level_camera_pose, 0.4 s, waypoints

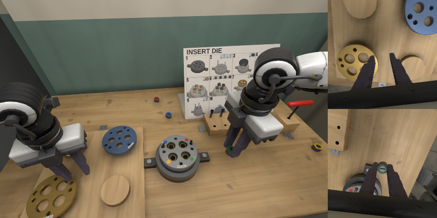R 201 395 251, 1 100 0, 24 0 -97, 24. L -247 431 195, 0 100 0, 93 0 37, 38. Base. Camera 501, 0 68 73, 100 0 0
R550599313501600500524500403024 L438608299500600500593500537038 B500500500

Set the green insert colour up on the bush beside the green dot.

R522599314500600500572500430001
